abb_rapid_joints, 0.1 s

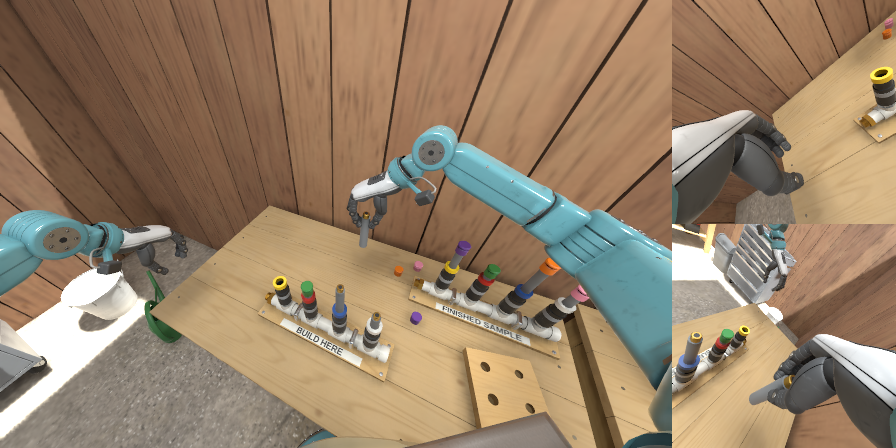R joints 68 43 -56 98 82 -72 -13, 503 -153 336, 0 0 -100, 49 87 0, 14, tips 16 31 124, 21 60 125, 4 61 126. L joints 58 62 -59 95 73 -53 2, 530 324 257, 2 0 -100, -89 46 -1, 36, tips 15 -21 125, 21 -72 126, 4 -73 126. Torso joints 399. Base. Camera 122 -15 701, 72 -13 -68, -17 -98 0
T_ROB_R: MoveAbsJ [68.5,43.0,-55.7,98.5,82.0,-72.3,-13.1], vmax, fine, tool0;
T_ROB_R: g_MoveTo 14.0;
T_ROB_R: Set_thumb [15.8,31.2,124.3];
T_ROB_R: Set_index [21.4,59.9,125.5];
T_ROB_R: Set_middle [4.3,60.5,125.8];
T_ROB_L: MoveAbsJ [58.3,62.1,-58.8,95.4,72.9,-52.8,1.5], vmax, fine, tool0;
T_ROB_L: g_MoveTo 36.4;
T_ROB_L: Set_thumb [14.9,-21.0,124.6];
T_ROB_L: Set_index [20.7,-72.4,125.5];
T_ROB_L: Set_middle [4.1,-72.5,125.6];
Set_torso [398.8];
Set_base [0.0,0.0,0.0];

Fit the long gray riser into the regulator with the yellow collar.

T_ROB_R: MoveAbsJ [68.4,36.3,-58.5,99.4,75.6,-71.1,-5.9], vmax, fine, tool0;
T_ROB_R: g_MoveTo 0.0;
T_ROB_R: Set_thumb [16.5,38.6,122.4];
T_ROB_R: Set_index [20.7,54.8,123.5];
T_ROB_R: Set_middle [4.4,57.2,123.7];
T_ROB_L: MoveAbsJ [58.2,62.2,-58.8,95.4,72.9,-52.7,1.5], vmax, fine, tool0;
T_ROB_L: g_MoveTo 36.3;
T_ROB_L: Set_thumb [15.1,-21.2,124.7];
T_ROB_L: Set_index [20.7,-72.5,125.5];
T_ROB_L: Set_middle [4.2,-72.6,125.6];
Set_base [0.0,0.1,0.0];
